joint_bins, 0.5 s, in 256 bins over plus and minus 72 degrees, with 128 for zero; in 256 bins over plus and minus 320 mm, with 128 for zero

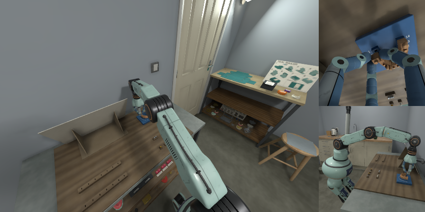R joints 12 54 39 2 80 133, 635 -140 73, -6 1 -100, -82 -57 4, 12, tips 0 -10 146, 20 12 147, -9 4 146. Torso joints 239. Base. Camera 41 154 650, 60 -51 -61, -64 -77 0

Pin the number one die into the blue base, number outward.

128 127 132 128 124 128 18 128 128 128 128 128 128 128 128 128 128 128 128 128
